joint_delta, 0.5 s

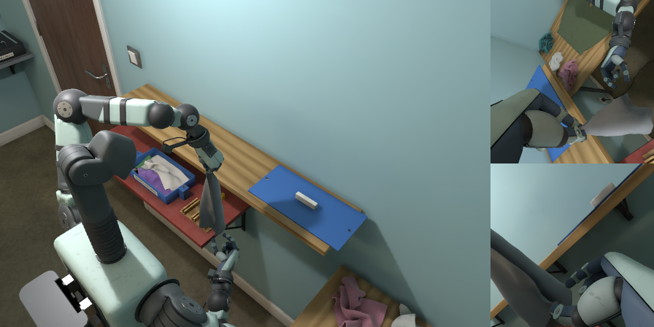R joints 39 47 73 133 -60 12 -64, 375 -5 1082, 24 96 11, 97 -24 0, 16, tips 13 19 104, 13 59 105, 5 37 63, -9 34 56. L joints 162 22 52 105 40 -49 -76, 414 77 1304, 15 34 -93, -22 93 30, 0, tips 10 -36 105, 14 -43 105, 5 -38 53, -8 -36 47. Torso joints 839. Base. Camera -102 -579 2116, 52 51 -69, 71 -71 1

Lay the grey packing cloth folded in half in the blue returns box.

R458437516498435529411501t500500500i500500500m499500500r500499500 L500500500500500500500501t504482493i504518492m500500500r500500500 B500500500
